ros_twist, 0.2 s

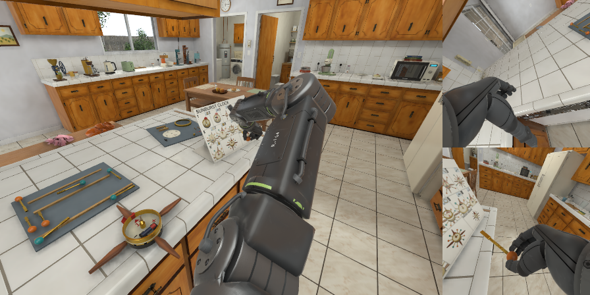R 116 -835 197, 24 -29 -93, -77 -64 0, 15, tips 13 24 104, 20 51 105, 5 52 105, -8 33 50, -17 32 46. L 472 199 343, 0 0 -100, -100 0 0, 81, tips 13 10 103, 18 -89 104, 3 -90 105, -11 -90 102, -24 -88 86. Base. Head -77 30. Camera 72 -91 572, 19 -84 -50, -98 -22 0

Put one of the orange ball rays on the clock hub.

right_twist: {linear: {x: 0.086, y: 0.174, z: -0.069}, angular: {x: 0.05, y: -0.11, z: 1.00}}
right_gripper: {position: 0.000}
right_thumb: {thumb_x: 0.000, thumb_y: 0.000, thumb_z: 0.000}
right_index: {index_x: 0.000, index_y: 0.000, index_z: 0.000}
right_middle: {middle_x: 0.000, middle_y: 0.000, middle_z: 0.000}
right_ring: {ring_x: 0.000, ring_y: 0.000, ring_z: 0.000}
right_little: {little_x: 0.000, little_y: 0.000, little_z: 0.000}
left_twist: {linear: {x: 0.000, y: 0.000, z: 0.000}, angular: {x: 0.00, y: 0.00, z: 0.00}}
left_gripper: {position: 0.081}
left_thumb: {thumb_x: 0.000, thumb_y: 0.000, thumb_z: 0.000}
left_index: {index_x: 0.000, index_y: 0.000, index_z: 0.000}
left_middle: {middle_x: 0.000, middle_y: 0.000, middle_z: 0.000}
left_ring: {ring_x: 0.000, ring_y: 0.000, ring_z: 0.000}
left_little: {little_x: 0.000, little_y: 0.000, little_z: 0.000}
cmd_vel: {linear: {x: 0.000, y: 0.000}, angular: {z: 0.00}}
head: {pan: 0.00, tilt: 0.00}
